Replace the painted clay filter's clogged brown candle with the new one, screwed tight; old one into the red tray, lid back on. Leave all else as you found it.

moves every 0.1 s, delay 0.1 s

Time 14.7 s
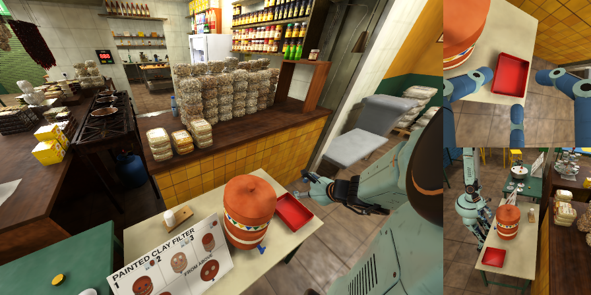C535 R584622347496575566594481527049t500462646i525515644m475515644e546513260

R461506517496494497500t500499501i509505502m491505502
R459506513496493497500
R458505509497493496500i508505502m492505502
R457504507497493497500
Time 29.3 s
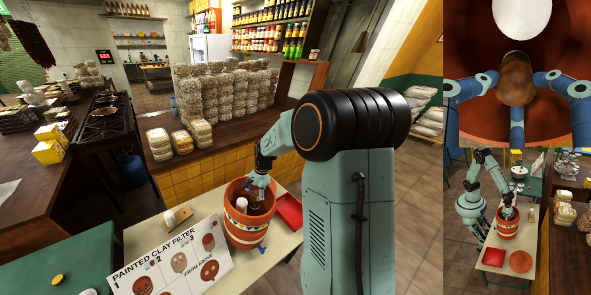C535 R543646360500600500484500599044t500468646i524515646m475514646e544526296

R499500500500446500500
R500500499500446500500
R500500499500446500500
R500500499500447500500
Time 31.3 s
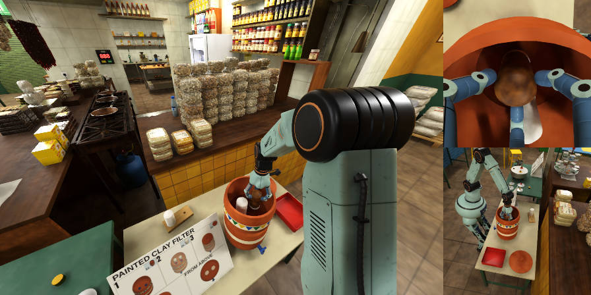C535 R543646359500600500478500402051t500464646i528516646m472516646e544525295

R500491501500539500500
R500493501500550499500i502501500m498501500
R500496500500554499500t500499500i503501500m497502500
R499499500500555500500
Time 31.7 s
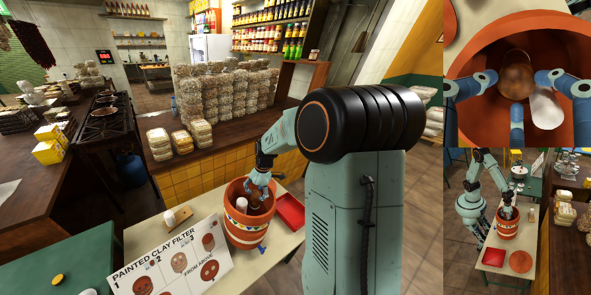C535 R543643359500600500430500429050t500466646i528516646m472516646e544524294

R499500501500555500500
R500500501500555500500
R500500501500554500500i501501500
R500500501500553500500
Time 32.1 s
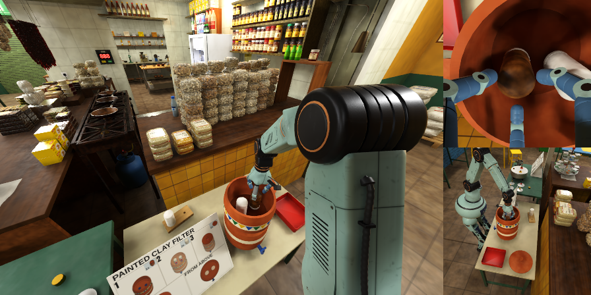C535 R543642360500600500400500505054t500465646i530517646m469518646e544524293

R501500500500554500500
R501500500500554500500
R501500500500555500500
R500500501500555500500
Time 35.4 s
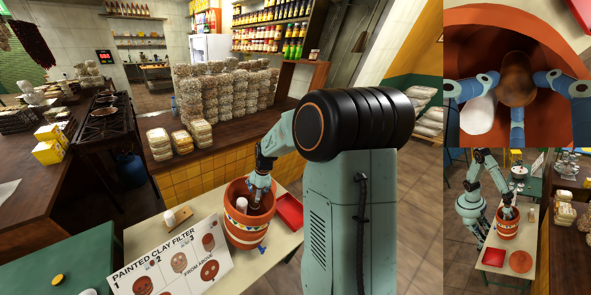C535 R544646359500600500577500437044t500469646i525515645m475515646e544525296

R501500500500445500500
R501499500500444500500
R500499500500446500500
R500500500500446500500
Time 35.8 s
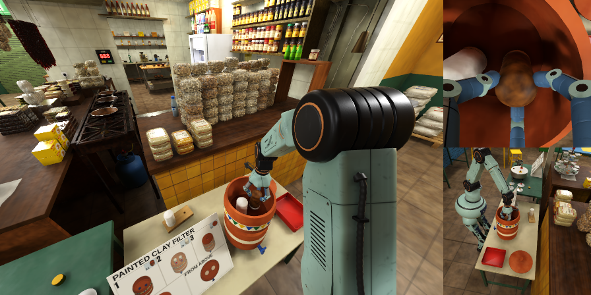C535 R544646359500600500599500515044t500469646i526515645m475515646e544525296

R500499500500445500500
R500499500500446500500
R500500500500445500500
R500499500499445500500
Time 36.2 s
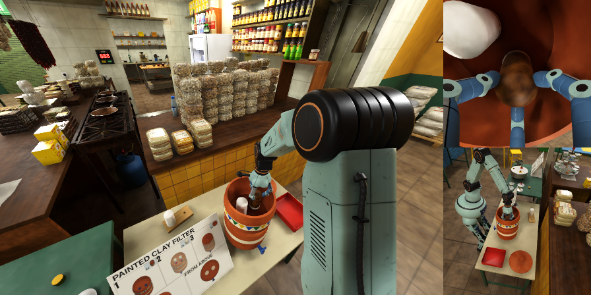C535 R544646360500600500556500583044t500469646i526515645m475515646e544525296

R500499500499445500500
R500500500500446501500
R500499500500446501500
R500499500500447500500
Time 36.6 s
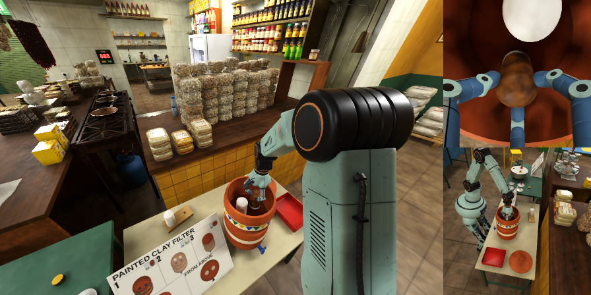C535 R543646360500600500475500597044t500469646i526515645m475515646e544525296

R500500500500446500500
R500499500500445500500
R500499499499445500500
R500499499499445500500
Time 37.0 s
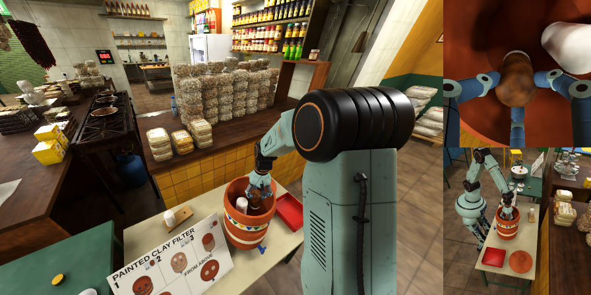C535 R543646360500600500412500547044t500469646i525515645m475515646e544525296

R500499499500446500500
R500499499500446500500
R500499499500446500500
R500499499500445500500
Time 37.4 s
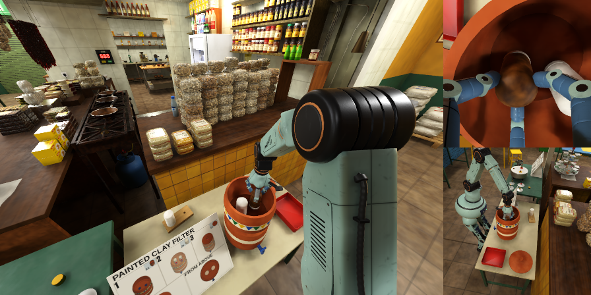C535 R543646359500600500406500467044t500469646i525515645m475515646e544525295

R500499499500445500500
R500499499499447500500
R501499499499455500500
R500500499500467500500t500520492i477486488m524486488
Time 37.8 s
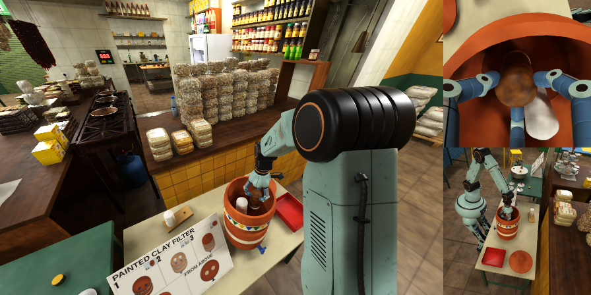C535 R543646359500600500458500409044t500469646i525515645m475515646e544525295

R500500499500482500500t500507498i492495497m509495497
Rt500499500i501500500m499500500
Rt500497500i502502500m497502500
R500500500500500500500i502502500
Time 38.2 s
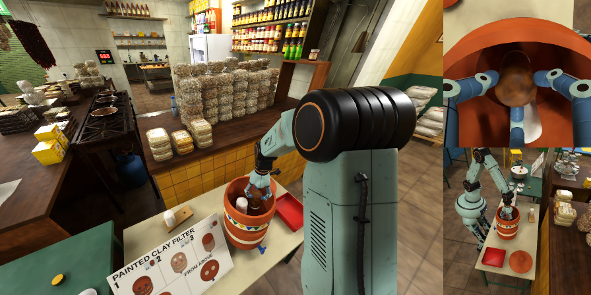C535 R543646359500600500479500402047t500467646i527515646m473515646e544525295

Ri501501500
R500499500500502500500
R500495500500513500500
R500491500500526500500
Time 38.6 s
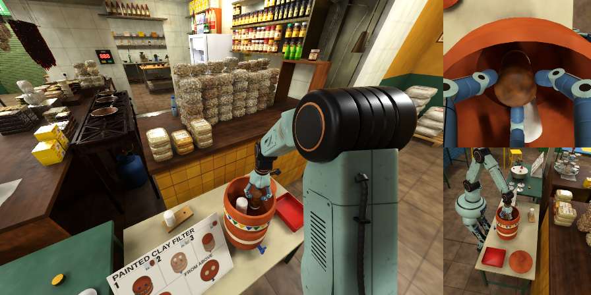C535 R543645359500600500476500403051t500465646i528516646m472517646e544525295

R500491500500539500500
R499493501500549499500i501501500m499501500
R499496501500554499500i502501500m498501500
R499499501500555500500t500499501i502501501m498501501
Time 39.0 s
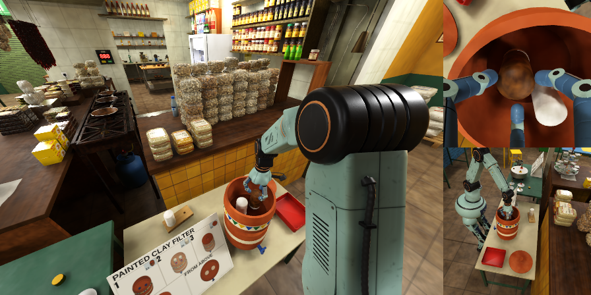C535 R543642359500600500423500436052t500465646i528517646m471517646e544524293

R500500501500555500500i502501501
R500500501500554500500
R500500500500554500500
R500500500500554500500
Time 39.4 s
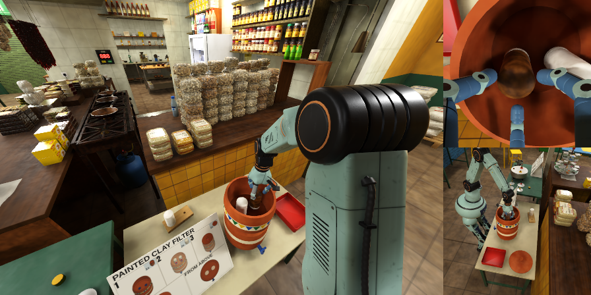C535 R543642359500600500401500514055t500464647i530518647m469518647e544524293

R501500501500554499500
R501500501500555499500
R500500500500554500500
R500500500500554500500
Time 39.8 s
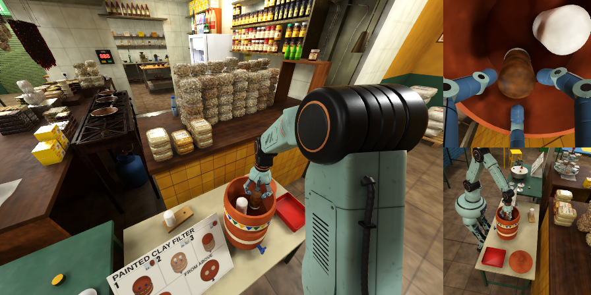C535 R543642360500600500444500583055t500464647i531518647m469518647e544524293

R501500500500554500500
R501500500500554500500
R501500500500554500500
R501500500500554500500
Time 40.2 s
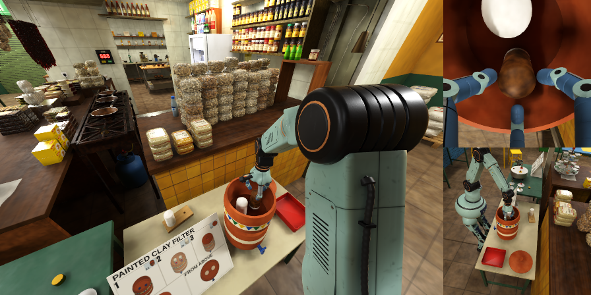C535 R544642360500600500523500597055t500464647i531518647m469518647e544524293

R500500500500554500500
R500500499500554499500
R500500499500554499500
R500500499501554500500
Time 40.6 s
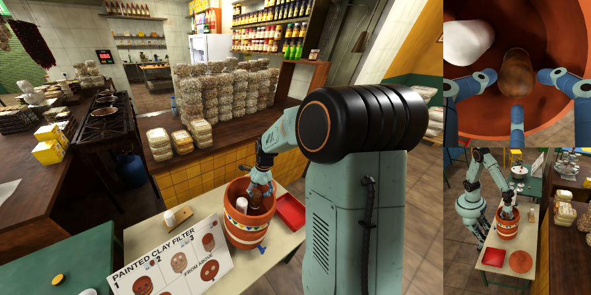C535 R544642359500600500588500548055t500464647i531518647m469518647e544524293

R500500499501554500500
R500500500500554500500
R500500500500555500500
R500501499500554500500
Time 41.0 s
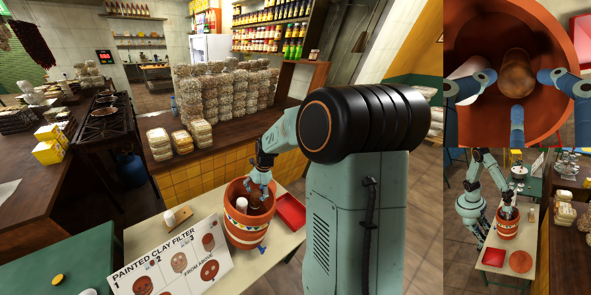C535 R544642359500600500595500468055t500464647i531518647m469518647e544524293

R500503499500554499500
R500505500500553499500
R499507500500545500500
R499508500500533500500t500506500i496497500m504497500
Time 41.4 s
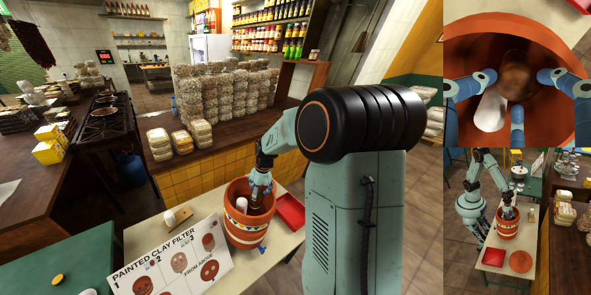C535 R544643359500600500543500410055t500464647i531518647m469518647e544524294

R500506500500518500500
R500504500t500503500i496497500m504497500
Rt500499499i495498500m505497500
Rt500507498i494497498m507496498
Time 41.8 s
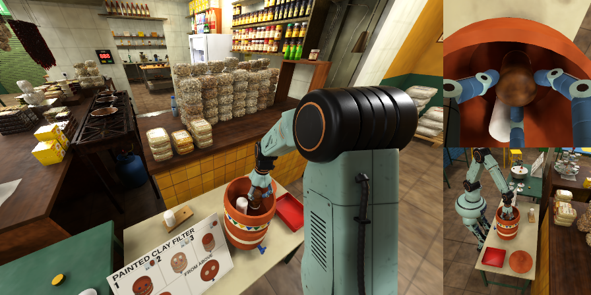C535 R544646359500600500521500402048t500467647i527516647m472516647e544525295

Rt500518494i481490492m519489492
Rt500528488i471484483m530484483
R500500499500498500500t500530487i468482481m532482481
R500500499500487500500
R500500499500474500500t500528488
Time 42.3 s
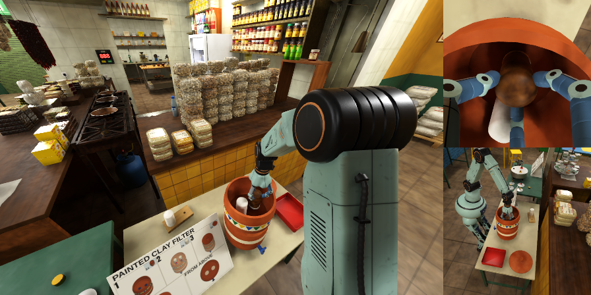C535 R544646359500600500522500403044t500469646i525515646m474515646e544525295

R500500499500460500500m532481481
R501500499500450500500
R501500500500445500500
R501500500499445500500
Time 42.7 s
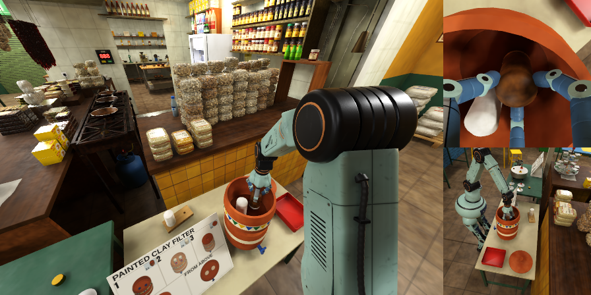C535 R544646359500600500570501429044t500469646i525515646m474515646e544525295

R501500500499445500500
R501500500500444500500
R501500500500445500500
R501500500500445500500
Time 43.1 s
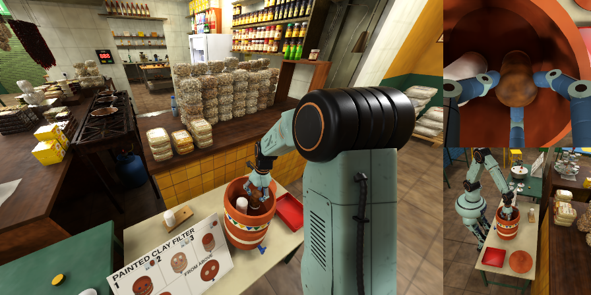C535 R544646359500600500600500504044t500469646i525515646m474515646e544525295

R500500500500445500500
R500500500500445500500i470481482
R501500500500446500500
R500500501500445500500
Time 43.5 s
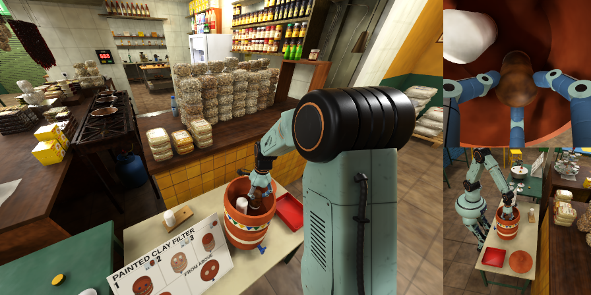C535 R543646360500600500564500577044t500469646i525515646m474515646e544525295

R500500501499445500500
R500500500499445500500
R500500500500446501500
R500500500500446501500
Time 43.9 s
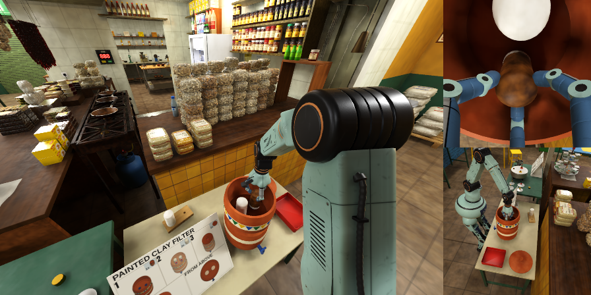C535 R543646360500600500486500599044t500469646i526514646m475515646e544525296

R500500500500445500500
R499500500500446500500
R500500500500445500500
R500500500500445500500
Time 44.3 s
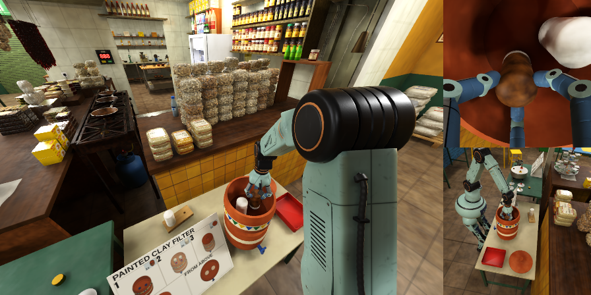C535 R543646360500600500418500557044t500469646i526514646m474515646e544525295

R500500500500445500500m531480481
R500500499500446500500
R500500499499446500500
R500500499499445500500
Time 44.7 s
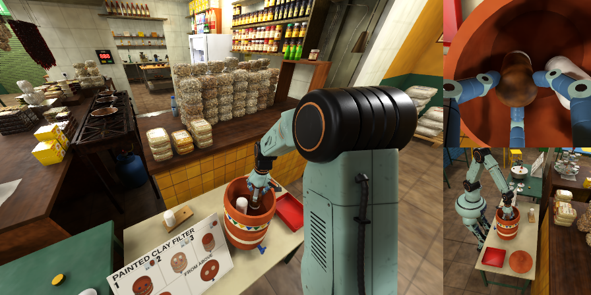C535 R543645359500600501403500477044t500469646i525514646m474515646e544525295

R500500499500446500500
R500500499500447500500
R500500499500455500500
R500500499500467500500t500521492i476485488m524484487
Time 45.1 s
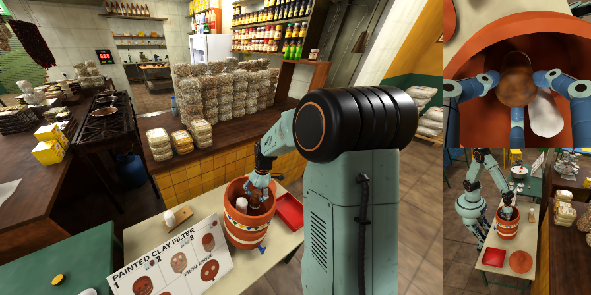C535 R543645359500600500450500413044t500469646i525514646m474515646e544525295

R500500499499482500500t500507498i491495497m509494497
Rt500499500i501500500m499500500
R500500500500499500500t500497500i503502500m498502500
Rt500497500i503502500m497502500
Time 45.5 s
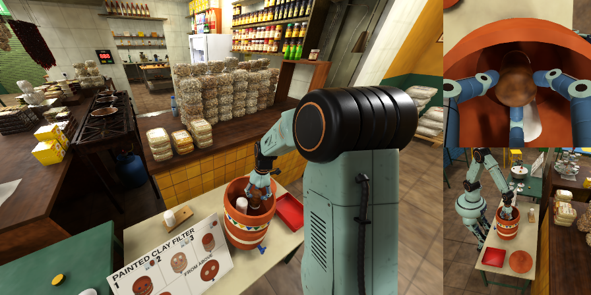C535 R543645359500600500479500402046t500467647i526515646m473515646e544525295

Rm498502500
hold
Ri502501500m499501500
R500499500500502500500m499501500
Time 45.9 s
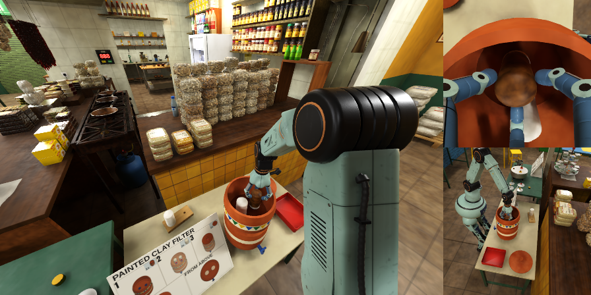C535 R543645359500600500480500402053t500464647i529516646m470517646e544525295

R500495500500513500500i502501500m499501500
R500491500500526500500
R499491500500540500500
R499493501500549500500
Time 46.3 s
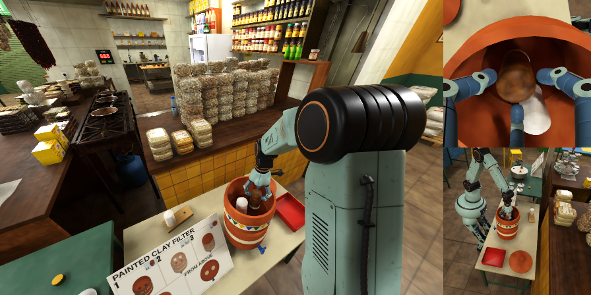C535 R543643359500600500453500412055t500464647i531517646m469518647e544524294

R500496501500553500500
R500499501500554500500
R500500501500555500500
R500500501500555500500
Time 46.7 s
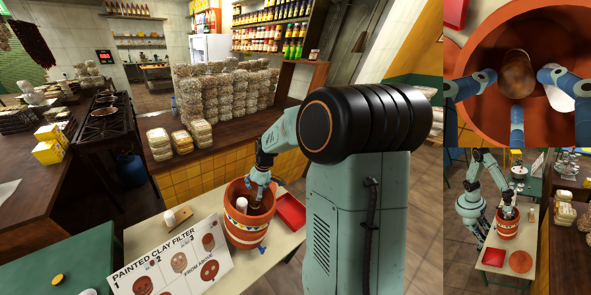C535 R543641359500600500404500473055t500464647i531517646m469518647e544524293

R500500500500555500500
R500500500500555500500
R500500501500554500500
R500500501499554500500
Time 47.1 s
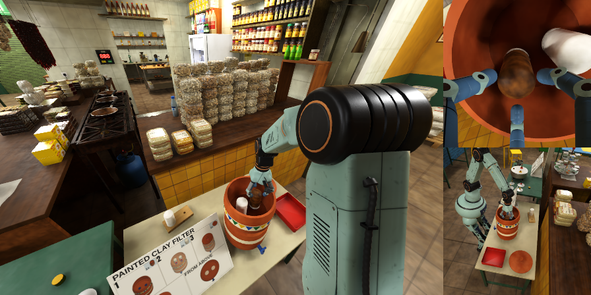C535 R543641360500600501415499553055t500464647i531517646m469518647e544524293

R500500500499554500500
R501500500500555499500
R501500500500553499500
R501500500500554500500
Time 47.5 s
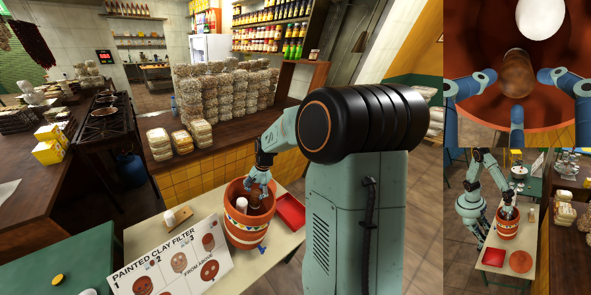C535 R543641360500600500481500598055t500464647i531517646m469518647e544524293

R501501500500555500500
R501501500500554500500
R500500499501554500500
R500500499500554500500
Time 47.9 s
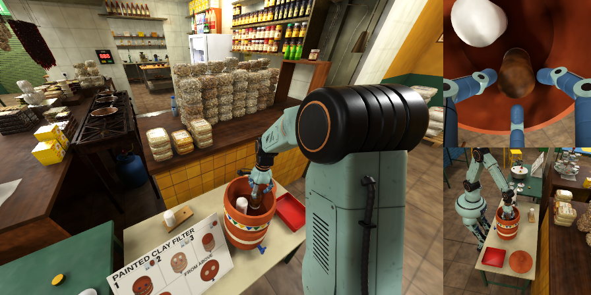C535 R544641360500600500560500580055t500464647i531517646m469518647e544524293

R500500499500555500500
R501500500500555499500
R500500500500555499500
R500500499500555500500
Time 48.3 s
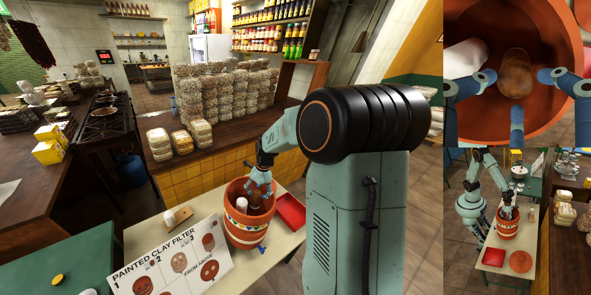C535 R544641360500600500600500509055t500464647i531517646m469518647e544524293

R500500499500554500500
R500500499500554500500
R499502500500554499500
R499505500500552499500
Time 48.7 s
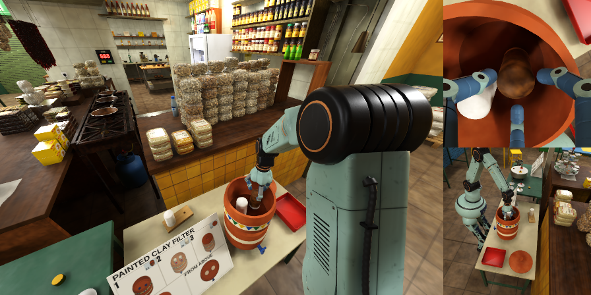C535 R544641359500600500573500432055t500464647i531517646m469518647e544524293

R499508500500543500500
R500508499500533500500t500505500i496498500m504497500
R500506500500518500500
R500504500t500505500
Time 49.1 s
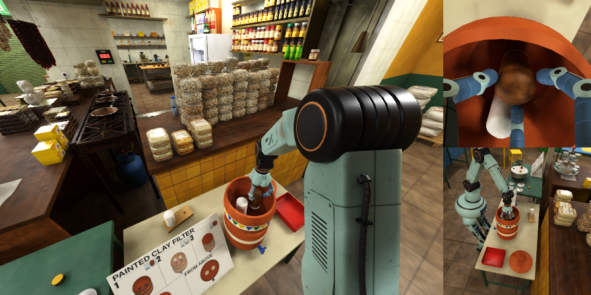C535 R544645359500600500523500403052t500466647i530517646m471517647e544525294

Rt500499500i496498500m504498500
Ri496498500m500501500
Rt500502500i499500500m501500500
Rt500514496i489494496m513493495
R500500500500498500500t500524491i477487488m525485487
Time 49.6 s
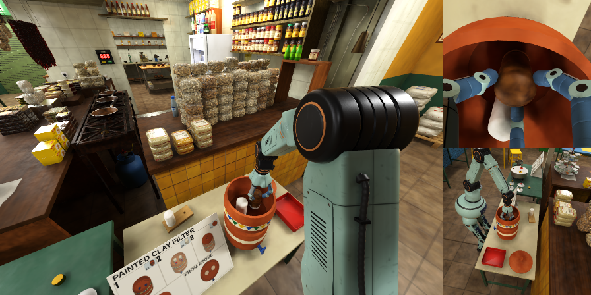C535 R544645359499600500522500402049t500466647i527515647m472516647e544525295

R500500500500488500500t500530486i469482481m533480480
R500500500500475500500t500528487i470482482
R500499500500460500500
R500499500500450500500t500527488
